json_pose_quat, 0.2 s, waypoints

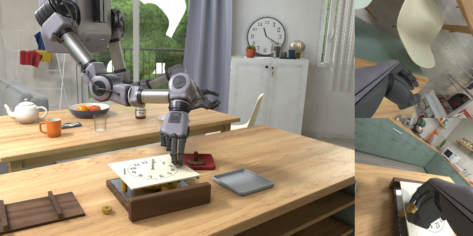R 605 -436 945, 0 1 -100, 13 -99 -1, 20, tips 14 29 124, 22 65 125, 5 63 125, -12 43 55, -28 40 51. L 557 308 998, 84 55 4, -3 -2 100, 17, tips 15 -31 124, 22 -62 125, 5 -63 125, -12 -63 121, -32 -64 109. Base. Camera 891 -1374 1301, -29 93 -23, 95 31 2
{"right": {"position": [0.605, -0.436, 0.945], "rotation": [0.003, -0.998, -0.063, 0.001], "gripper": 0.020, "thumb": [0.014, 0.029, 0.124], "index": [0.022, 0.065, 0.125], "middle": [0.005, 0.063, 0.125], "ring": [-0.012, 0.043, 0.055], "little": [-0.028, 0.040, 0.051]}, "left": {"position": [0.557, 0.308, 0.998], "rotation": [0.343, 0.330, 0.611, 0.633], "gripper": 0.017, "thumb": [0.015, -0.031, 0.124], "index": [0.022, -0.062, 0.125], "middle": [0.005, -0.063, 0.125], "ring": [-0.012, -0.063, 0.121], "little": [-0.032, -0.064, 0.109]}, "base": [0.000, 0.000, 0.000]}

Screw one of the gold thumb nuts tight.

{"right": {"position": [0.606, -0.435, 0.945], "rotation": [0.002, -0.956, -0.294, 0.001], "gripper": 0.022, "thumb": [0.014, 0.027, 0.124], "index": [0.022, 0.066, 0.125], "middle": [0.005, 0.064, 0.125], "ring": [-0.012, 0.042, 0.056]}, "left": {"position": [0.558, 0.308, 0.998], "gripper": 0.016, "index": [0.021, -0.062, 0.125], "middle": [0.005, -0.064, 0.125], "little": [-0.032, -0.063, 0.109]}}
